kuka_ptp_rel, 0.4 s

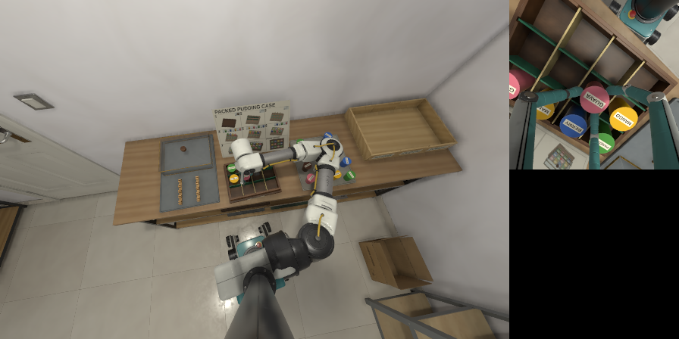R joints 84 42 -79 133 86 -98 0, 450 -89 70, 0 0 -100, 0 100 0, 44, tips 0 -28 199, 25 15 199, -24 15 199. Torso joints 299. Base. Camera 100 -26 980, 37 -13 -92, -32 -95 0

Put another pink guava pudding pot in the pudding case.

PTP_REL {A1 0.23, A2 -0.02, A3 0.19, A4 -0.11, A5 0.35, A6 -0.14, A7 -0.06}
GRIP(48.1)
SET_thumb({thumb_x 0.0, thumb_y -6.5, thumb_z 1.0})
SET_index({index_x 9.9, index_y 5.4, index_z 2.0})
SET_middle({middle_x -8.4, middle_y 4.7, middle_z 1.9})
